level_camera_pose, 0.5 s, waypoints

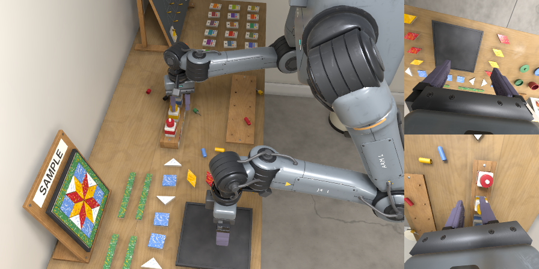R -71 997 1035, 1 100 -5, -99 0 -13, 37. L 58 910 529, 0 100 0, -11 0 -99, 94. Base. Camera 1119, 0 74 67, 100 0 0
R482749509501600495401500487037 L514727382500600500489500401094 B500500500

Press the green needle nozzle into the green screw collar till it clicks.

R489749517509600497465500406037
